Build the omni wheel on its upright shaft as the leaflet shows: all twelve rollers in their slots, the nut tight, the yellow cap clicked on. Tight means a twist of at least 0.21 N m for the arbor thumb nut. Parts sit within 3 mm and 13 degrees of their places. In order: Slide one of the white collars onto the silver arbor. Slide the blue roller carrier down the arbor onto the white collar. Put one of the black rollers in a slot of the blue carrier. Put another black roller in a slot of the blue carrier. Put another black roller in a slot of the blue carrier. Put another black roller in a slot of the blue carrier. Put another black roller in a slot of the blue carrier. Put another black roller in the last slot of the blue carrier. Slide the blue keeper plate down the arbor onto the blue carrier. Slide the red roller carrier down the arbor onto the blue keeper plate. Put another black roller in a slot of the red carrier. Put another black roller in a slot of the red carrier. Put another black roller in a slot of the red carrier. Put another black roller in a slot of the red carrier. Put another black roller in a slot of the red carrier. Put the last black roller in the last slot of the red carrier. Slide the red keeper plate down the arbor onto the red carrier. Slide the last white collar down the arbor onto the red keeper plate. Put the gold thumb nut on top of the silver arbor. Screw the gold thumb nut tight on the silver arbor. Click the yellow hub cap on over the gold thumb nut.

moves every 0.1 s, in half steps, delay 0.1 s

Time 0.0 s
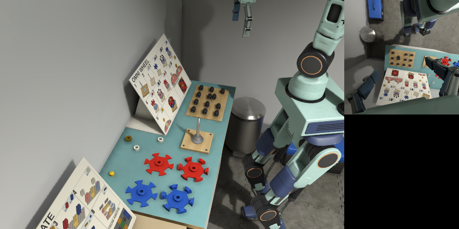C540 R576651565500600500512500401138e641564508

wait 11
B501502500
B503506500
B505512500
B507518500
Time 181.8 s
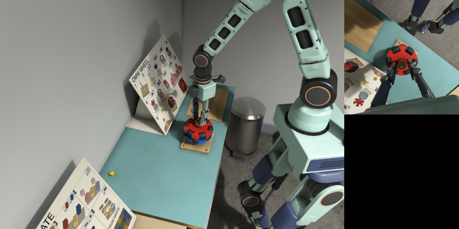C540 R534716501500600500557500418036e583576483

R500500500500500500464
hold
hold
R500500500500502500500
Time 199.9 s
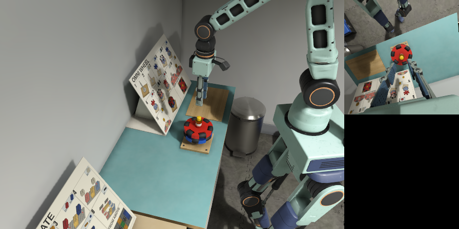C540 R534690501500600500464500407040e599568472

hold
hold
hold
hold
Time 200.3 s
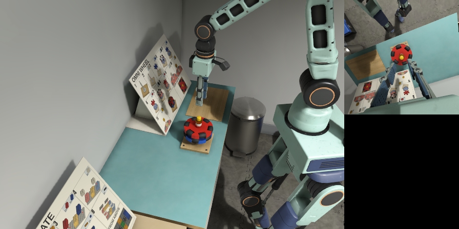C540 R534690501500600500464500407040e599568472

done
